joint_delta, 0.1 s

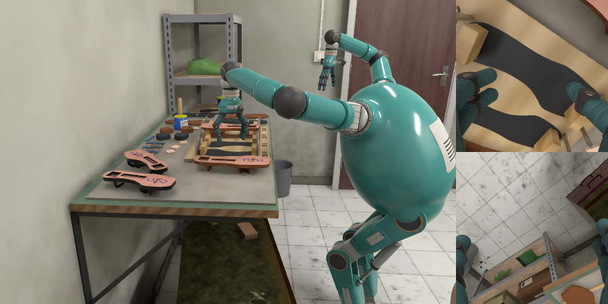R joints 148 95 -80 116 126 -109 -31, 372 -279 192, 0 0 -100, 0 100 0, 126, tips 0 -75 146, 12 74 147, -12 74 147. L joints 113 111 -70 104 -71 100 84, 421 456 93, 0 0 -100, 47 88 0, 73, tips 0 46 145, 12 -44 147, -12 -44 146. Torso joints 370. Base. Camera -352 1449 466, 59 -74 -33, -79 -62 -1

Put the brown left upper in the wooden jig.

L482540499496505497599501t500500500i500500500m500500500 B500500500
